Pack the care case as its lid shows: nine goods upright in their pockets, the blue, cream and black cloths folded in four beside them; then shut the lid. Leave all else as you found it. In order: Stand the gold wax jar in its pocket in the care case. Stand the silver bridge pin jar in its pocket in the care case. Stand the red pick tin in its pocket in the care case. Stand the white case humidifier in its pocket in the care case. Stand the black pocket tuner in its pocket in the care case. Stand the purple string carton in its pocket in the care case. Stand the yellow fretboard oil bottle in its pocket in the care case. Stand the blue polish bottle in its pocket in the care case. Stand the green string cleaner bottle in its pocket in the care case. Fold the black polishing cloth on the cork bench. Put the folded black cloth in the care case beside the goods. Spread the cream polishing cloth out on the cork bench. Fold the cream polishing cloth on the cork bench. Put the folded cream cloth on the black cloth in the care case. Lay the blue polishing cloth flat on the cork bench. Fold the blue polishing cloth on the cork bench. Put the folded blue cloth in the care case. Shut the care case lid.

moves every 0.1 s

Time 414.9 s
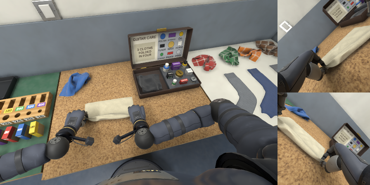C555 R494651318496593537474463589000t516540623i517554624m507545563r489543556l478542551e580605300 L432651312495593537497537407000t514459622i516446624m507455563r490458556l478458551e369585232 E492555

R501498496t500499500i500501500m499499507r501497506l501498506 L500498497t501502501i500499500m500501510r500502508l501502507
R501499496t500493501i499507501m499499510r500498509l501498507 L500498496t501509502i499492501m500500507r500501506l500502505
R501498497t500490501i499511501 L500498496t501512502i499490502m500500503r500501503
R501498497i499508501m500500505l501499503 L500498496m499500502r500500502l500500502
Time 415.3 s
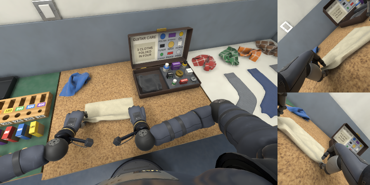C555 R494650317496593537474463589006t515532624i516562625m506544573r490540565l478539559e580605300 L432650311495593537497537407007t515469624i516438625m507456571r490459563l478461557e369584231 E492555

R501498497t499493500i499507500 L500498496t500507500i499494500r500500502
R501499496t500496500m500500501r500500501 L500499496t500502500i500498500m500500502
R501498497t500495500i500505500 L500499497t500504500i500495500m500500502r500500502l500500501
R501498497 L500498497
